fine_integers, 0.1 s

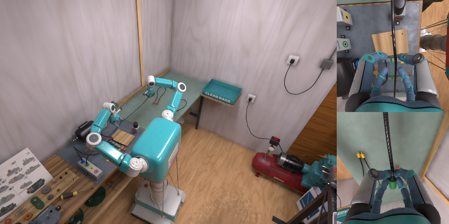R 320 -455 1139, 21 -22 -95, 51 -81 30, 14, tips 0 -10 121, 10 0 122, 0 17 124, -18 0 123. L 408 -50 1091, -5 -24 -97, -83 -53 17, 34, tips 0 24 123, 24 0 123, 0 -24 124, -24 0 123. Base. Camera -404 854 2226, 28 -70 -65, -92 -40 4
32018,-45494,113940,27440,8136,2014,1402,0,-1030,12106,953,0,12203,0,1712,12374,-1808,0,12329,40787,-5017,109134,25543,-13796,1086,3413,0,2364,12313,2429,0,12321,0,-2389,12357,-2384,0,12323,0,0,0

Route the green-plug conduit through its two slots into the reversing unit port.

32008,-45535,113943,27445,8133,2014,13,0,1017,10728,-1831,0,9887,0,-2020,9690,1778,0,9746,40485,-5287,109191,26073,-13486,902,3443,0,2407,12299,2398,0,12311,0,-2450,12323,-2437,0,12320,-8,-3,3
